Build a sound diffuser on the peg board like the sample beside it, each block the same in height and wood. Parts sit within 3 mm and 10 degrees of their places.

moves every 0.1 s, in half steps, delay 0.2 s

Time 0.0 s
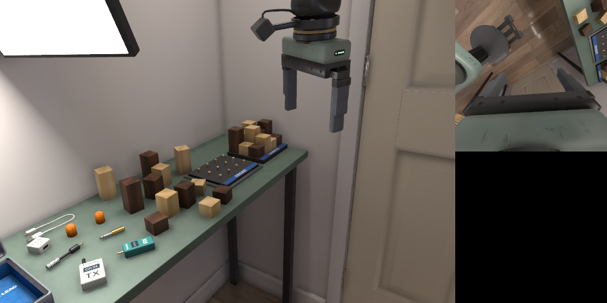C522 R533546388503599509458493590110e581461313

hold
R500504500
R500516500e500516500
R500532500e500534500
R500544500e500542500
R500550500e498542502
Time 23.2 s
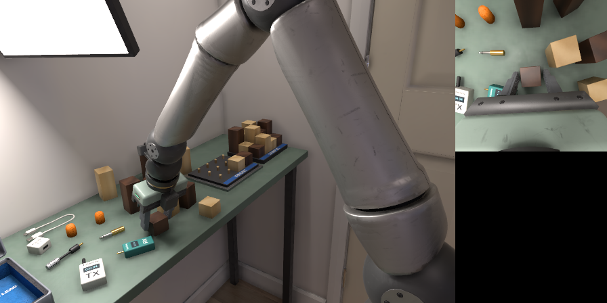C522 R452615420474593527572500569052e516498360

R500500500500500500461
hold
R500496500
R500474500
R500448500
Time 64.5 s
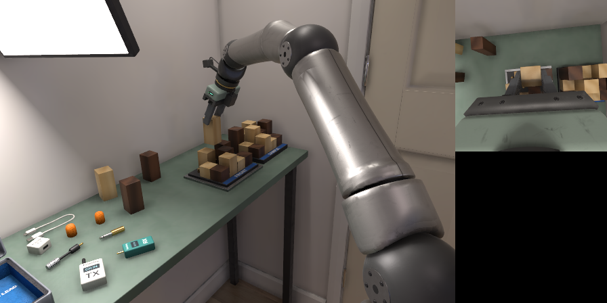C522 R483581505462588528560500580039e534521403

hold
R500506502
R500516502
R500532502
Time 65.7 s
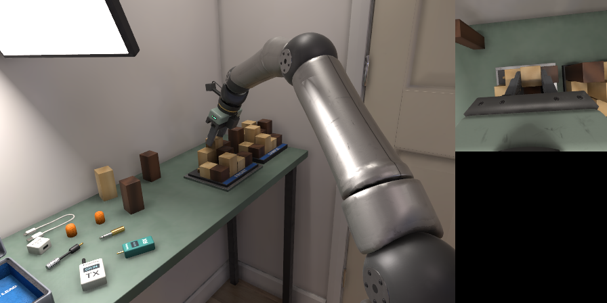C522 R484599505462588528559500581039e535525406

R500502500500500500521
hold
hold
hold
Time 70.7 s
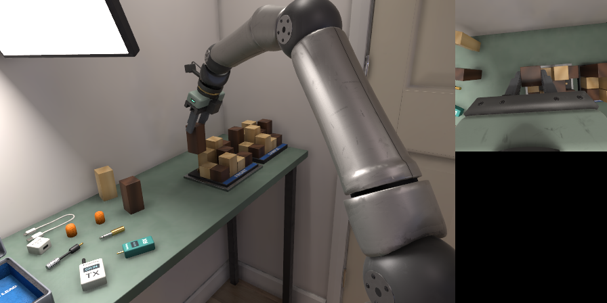C522 R471581488462588528559500581039e531511392

R500506500
R500516502
R498532502
R498544500
R500550500
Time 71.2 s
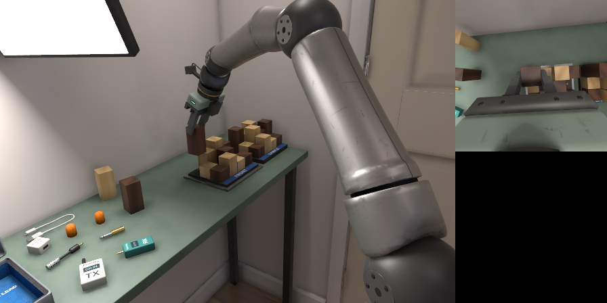C522 R471584489462588528559500580039e531512393

R502550500
R500548500
R500540500
R500524500
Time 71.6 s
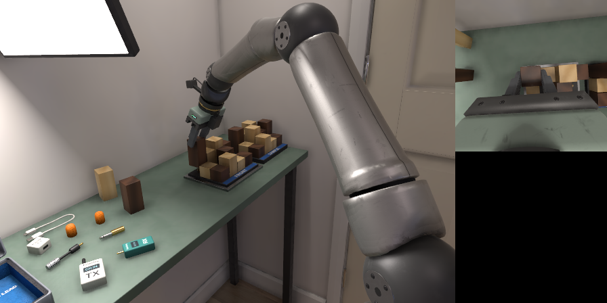C522 R471595489462588528559500580039e530514395

hold
hold
R502502500500500500521
hold
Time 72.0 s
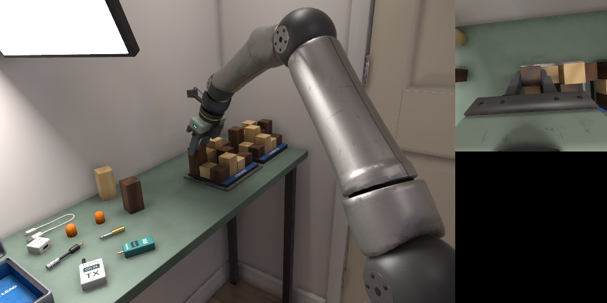C522 R471599489462588528559500581039e530515396

hold
R500502500
hold
hold
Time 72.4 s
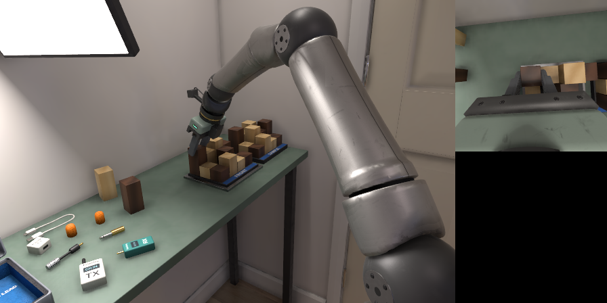C522 R471599489462588528559500581060e531515396

R504486499
R507464494
R504442489503504503500
R494432483506506509500
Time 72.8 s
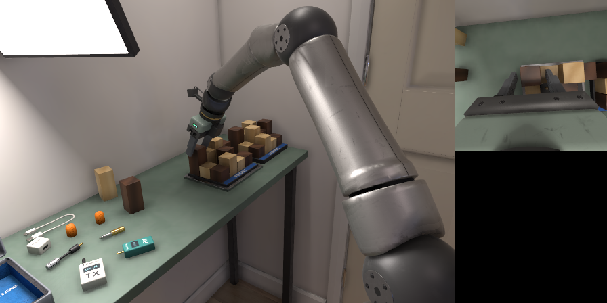C522 R472596488462588528559500580060e531513395

R475446469508508510500
R448474450511510512500
R431496438511510512500
R434504433510510510500
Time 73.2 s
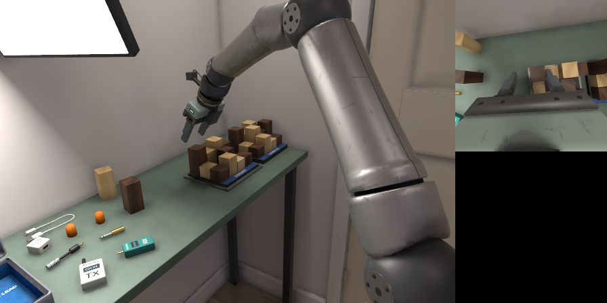C522 R466585481457583536564500577060e532505385

R434508433510510510500
R428510436511510512500
R421512450511510512500
R413512466510510510500
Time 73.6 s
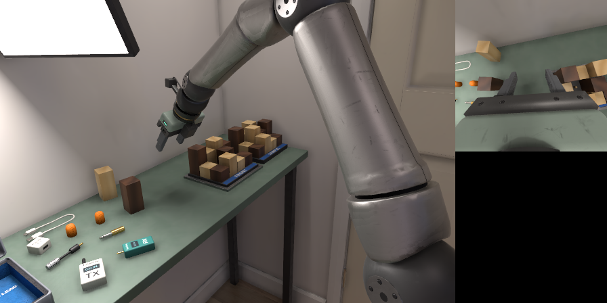C522 R451586466454576546570500571060e526500374

R406514482510510510500
R404512493512510510500
R407514498512510510500
R409514498512510510500
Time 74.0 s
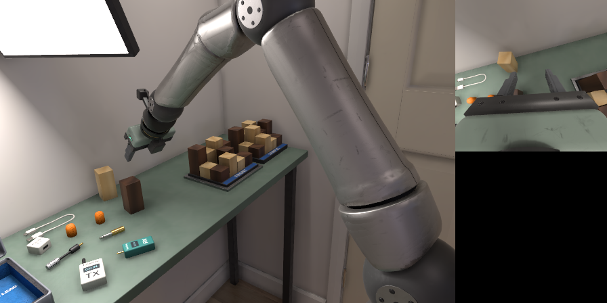C522 R431589461452568556576500565060e510504368

R423514497510508508500
R437514492505504505500
R461510492503502503500
R485506495
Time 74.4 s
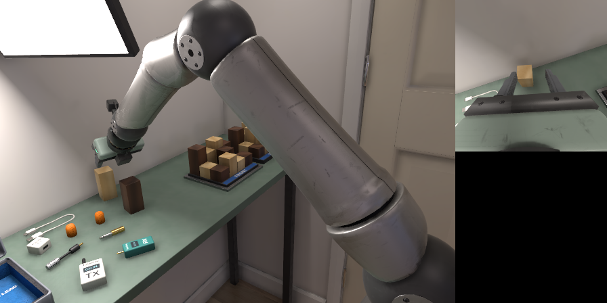C522 R413592460452561563579500561060e493513362

hold
hold
hold
R494522510
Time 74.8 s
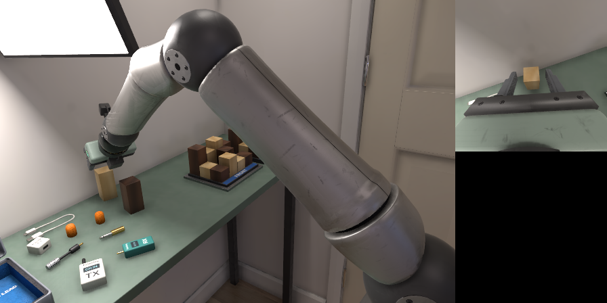C522 R411593459451560563579500561060e491514361

R487540517
R485544518
R489532513
R494518508
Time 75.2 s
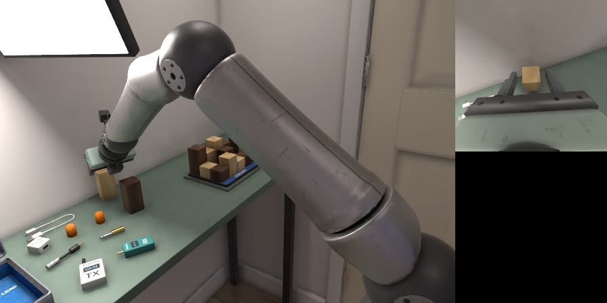C522 R409599462451560563579500561060e488519365

hold
hold
hold
R502500500500500500460
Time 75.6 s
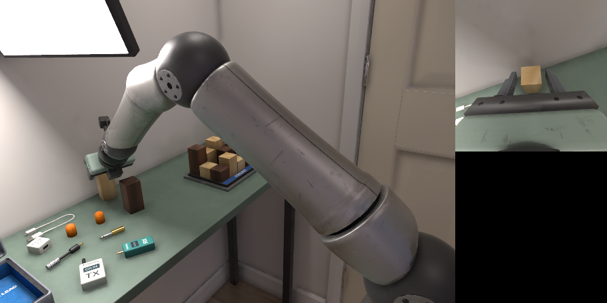C522 R408602463451560563579500561060e487521366

R502500500500500500460
R500500500500500500460
R500500500500500500490
R502498502500500500490
R520484506500500500490
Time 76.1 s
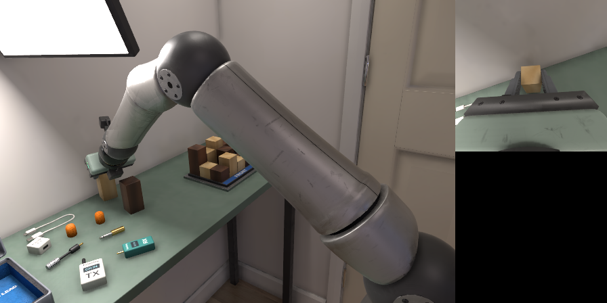C522 R408602463451560563579500561039e487521366

R540468514
R560458521500496500500
R574456529500492500500
R585452530500490500500
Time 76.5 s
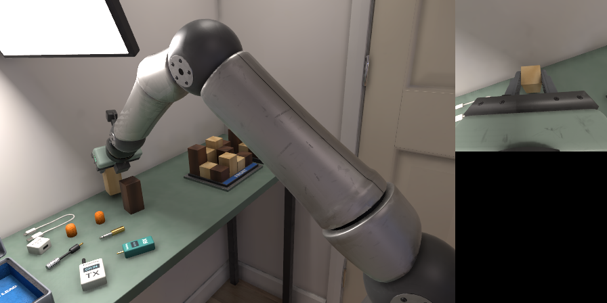C522 R416596466451560563579500562039e495515369

R587454530500490500500
R587456530500490500500
R587456532500488500500
R589456531500488500500
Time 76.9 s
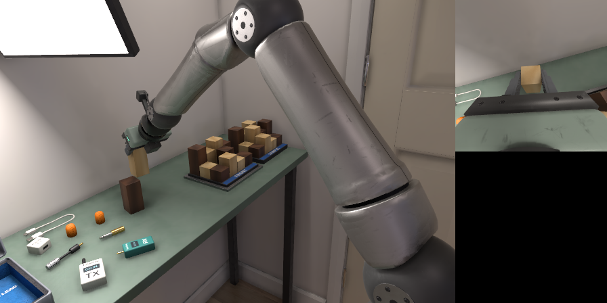C522 R435586473446560559574500567039e519506379

R589456533498490500500
R589456533500490500500
R591460533500490502500
R594464534500490502500
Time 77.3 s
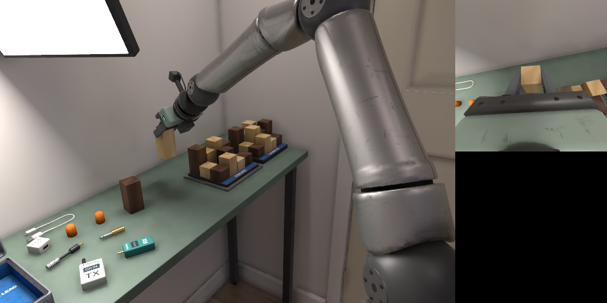C522 R453577479442561555569500573039e538504385

R594470534500490500500
R589480533500490500500
R585494530498490500500e571524515
R563514523
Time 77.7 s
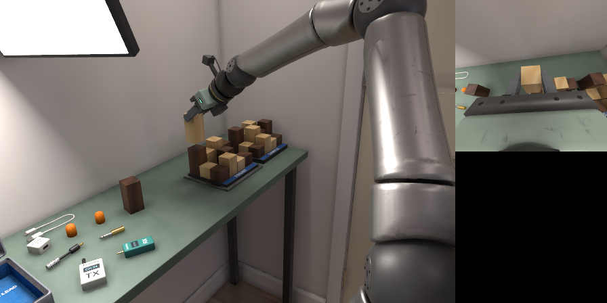C522 R476570487438561550562499578039e565507390

R538530512500496502500
R516524507
R507510503
hold
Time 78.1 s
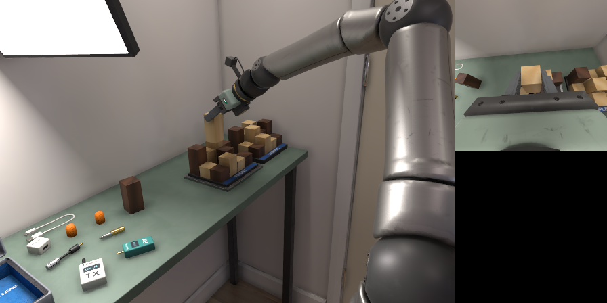C522 R486574491435560547559500581039e573512393

hold
R500506500
R502518500
R502544502
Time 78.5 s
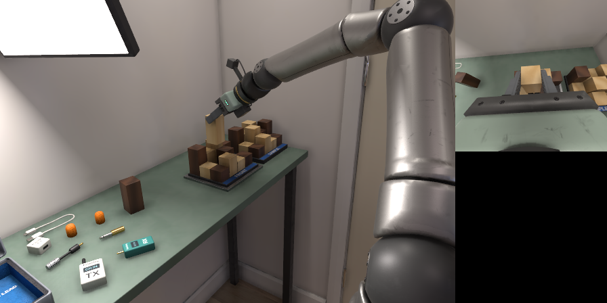C522 R485574491436560547559500581039e573512393

R502566502
R500578500
R500576498
R500564500
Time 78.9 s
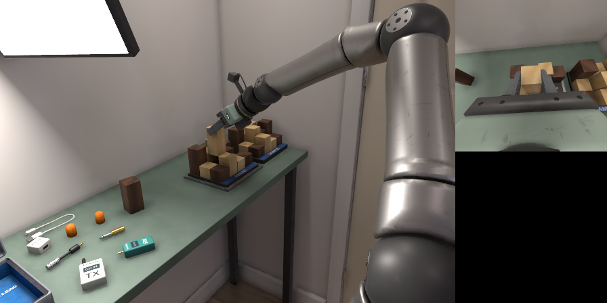C522 R486588491435560547559500581039e576517398

R500546500
R502524500
hold
hold
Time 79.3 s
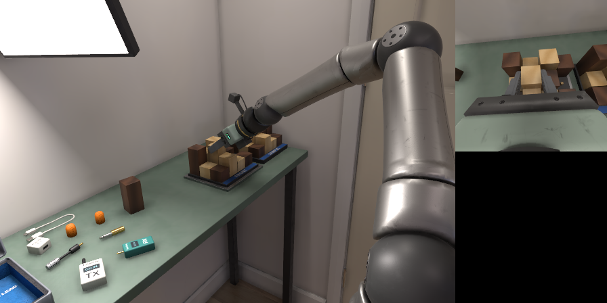C522 R486598491435560547559500581040e577522402

R500504500500500498520
hold
hold
hold
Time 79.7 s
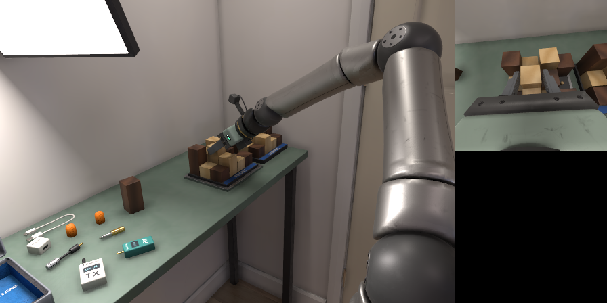C522 R486599491436560547559500581059e577523402

R502494498
R510476492
R517456484498502498500
R514444472497504497500
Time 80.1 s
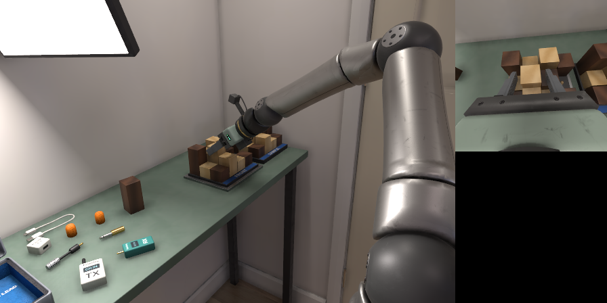C522 R487596490436560547559500581059e577521401

R500442461497506495500
R470462449494508493500
R439484440492508494500
R424498437494508493500
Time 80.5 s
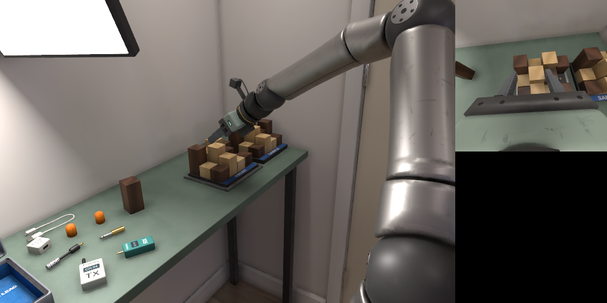C522 R488586484440563548562500578059e575512392

R424502437494508493500
R422504437492508492500
R423504439492508492500
R423506439494506493500
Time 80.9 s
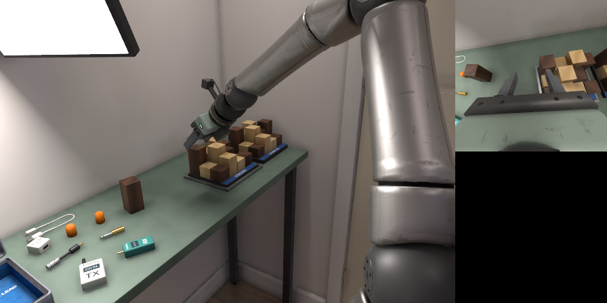C522 R469586468447570548567500574059e551499379

R426506443494506493500e421490458
R426508443494508493500e428494461
R426510443494508493500e428500461
R426512445493508495500e428504461
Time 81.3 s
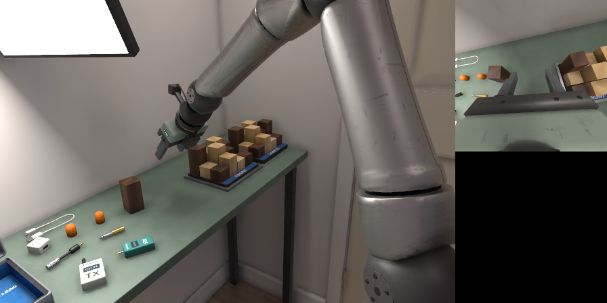C522 R453587454453575548571500570059e533496370

R427516447493506495500e431508466
R437522459497504495500e442512478
R453526472497504497500
R472516486
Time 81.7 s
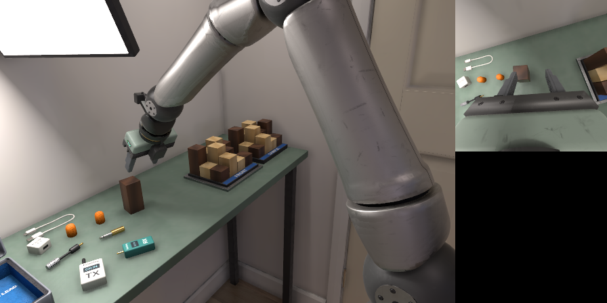C522 R437591443459578547575500567059e518498363

R490508494
hold
hold
R493520506
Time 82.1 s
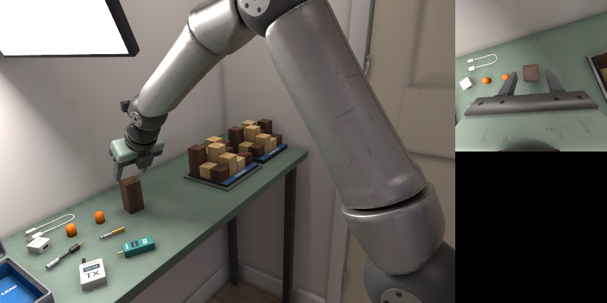C522 R434593441459579546575500566059e515499362

R489540513
R489546513
R492534510
R495518505
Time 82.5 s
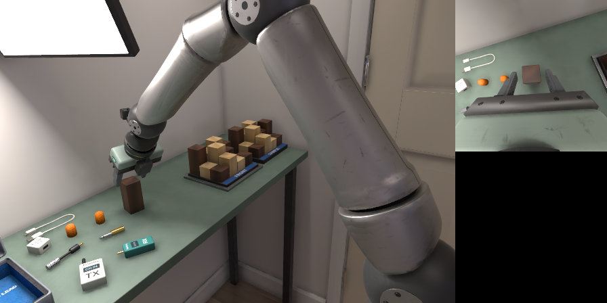C522 R432600443459579546575500566059e511502365

R498506502
hold
hold
R500500500500500500460
R500500500500500500460
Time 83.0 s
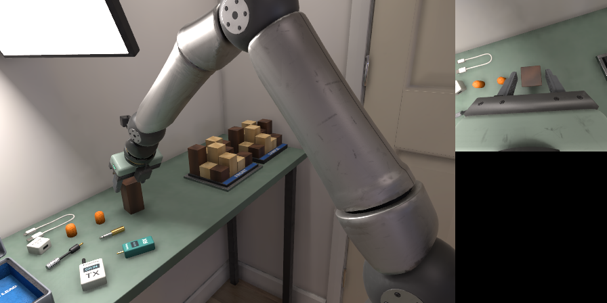C522 R431602444459579546575500566059e509504366

R500500500500500500460
R500500500500500500490
R505486503500500500490
R508460506500500500490
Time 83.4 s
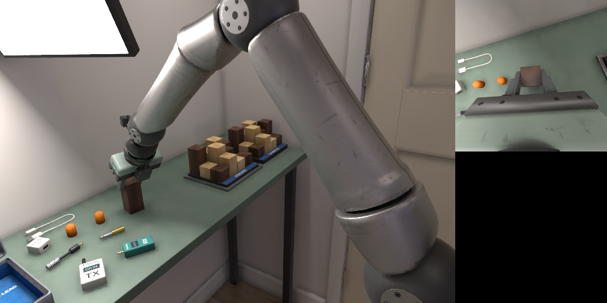C522 R431602444459579546575500566039e509504366

R520440518500498500500
R536434533500496500500
R552436550500494500500
R560444558500492500500
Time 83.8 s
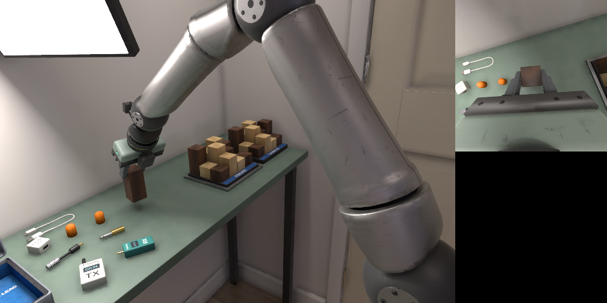C522 R436591448459579546574500567039e517500367

R568454565500492500500
R572462566500494500500
R573468568500494500500
R573472570500492500500
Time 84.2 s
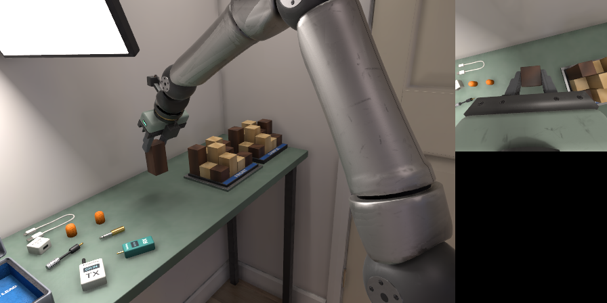C522 R451580462457579543571500571039e531499374

R573474570500492500500
R573478570500494500500
R575482569500494502500
R575482569500494502500
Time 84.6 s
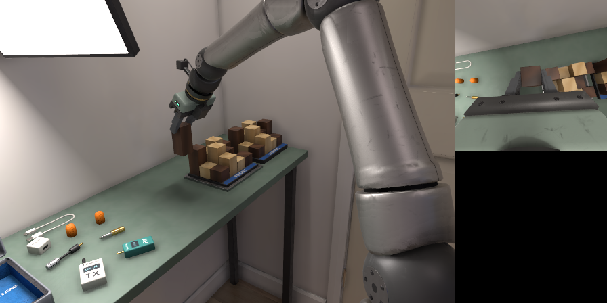C522 R467574478455579541567500574039e541501382

R575482571502494500500
R575488571500492500500
R573492570500492500500
R571498568500494500500
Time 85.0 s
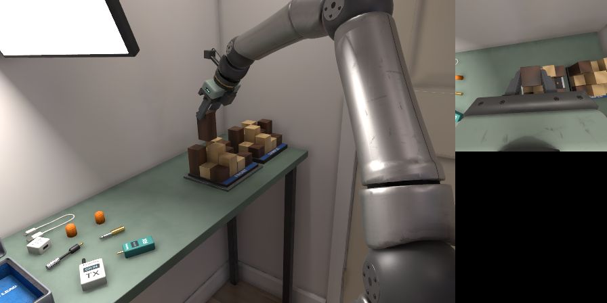C522 R484571494452579538562500578039e550507391

R559510554500496500500
R544524541
R524522523502498500500
R510510510
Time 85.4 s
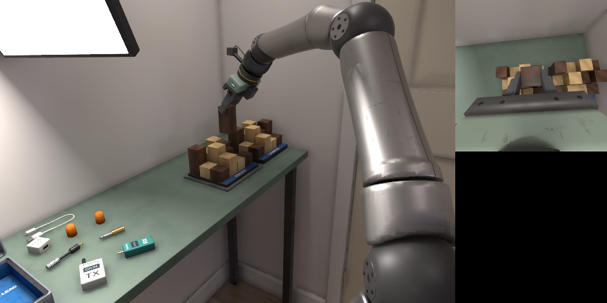C522 R497573506451579536560500580039e555516400

R502502502
hold
hold
hold
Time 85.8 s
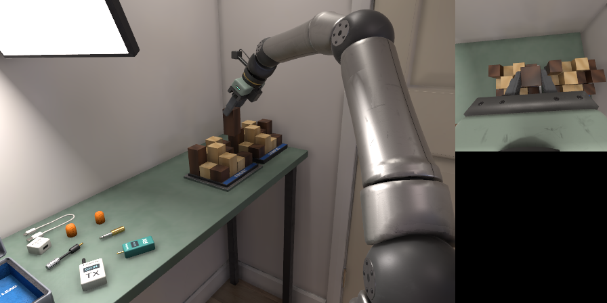C522 R498575508451579537559500581039e556517401

hold
R498498498
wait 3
R502508500
R502518500
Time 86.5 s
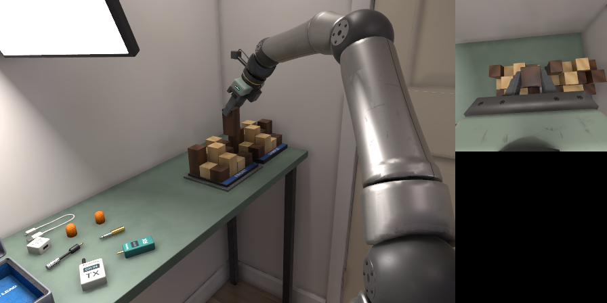C522 R498574508451579537559500581039e556517401

R502544500
R500568500
R500578500
R500576500
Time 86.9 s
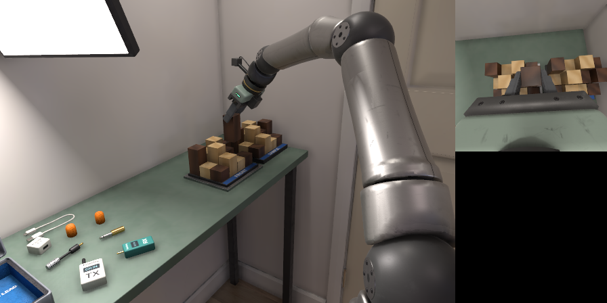C522 R498584508451579537559500581039e557519403

R502562500
R502546500
R502522500
R500506500
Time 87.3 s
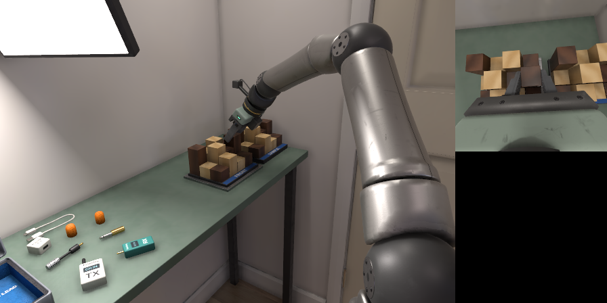C522 R498598508451579537559500581039e558523406

hold
hold
R500504500498500500521
hold
R500504500500500500500
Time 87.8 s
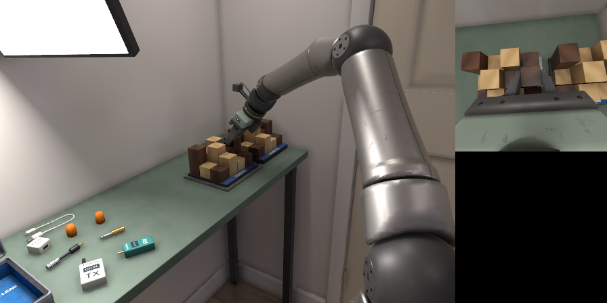C522 R498598508450579537559500581039e558523406

hold
R503486497
R508466492500502498500
R513448487497510497500
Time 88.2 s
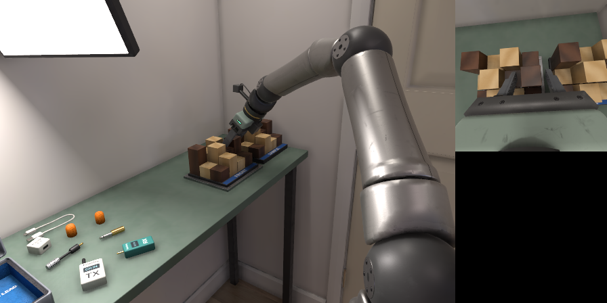C522 R498598507450579536559500581060e558523406

R517440484494518493500
R507446476492524492500
R490460465490526490500
R481468453490526490500
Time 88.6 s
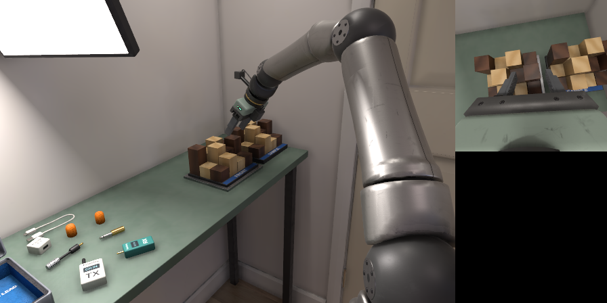C522 R501587505457582539567500574060e556516401

R483470442490528490500
R489468441490528490500
R491468443488526492500
R495470448490520494500
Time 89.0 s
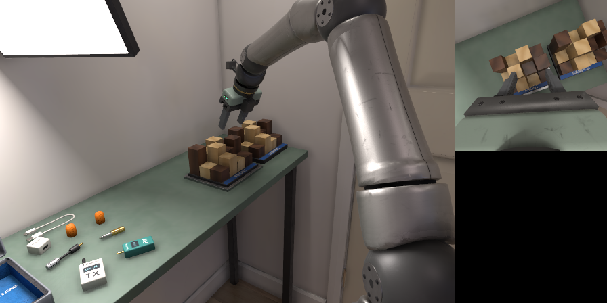C522 R498579492473588540582500557060e544504386

R494472454493512495500
R495482468496506499500
R499492486
hold
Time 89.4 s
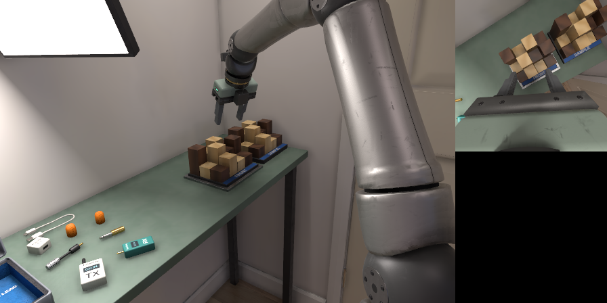C522 R497573482480590538588500547060e541499378

hold
hold
hold
hold
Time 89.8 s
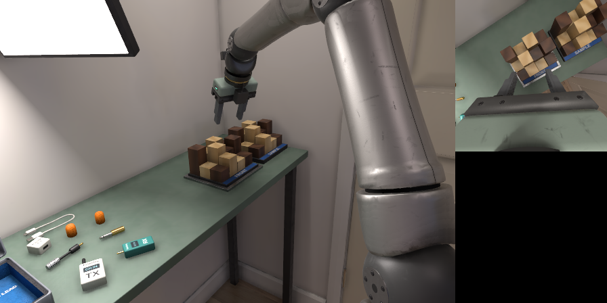C522 R497573481480591537588500547060e541499378

hold
hold
hold
hold
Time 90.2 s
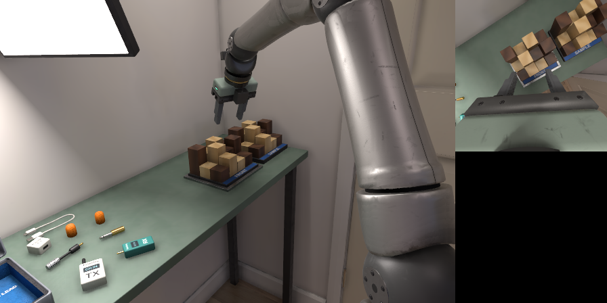C522 R497573481480591537588500547060e541499378

done
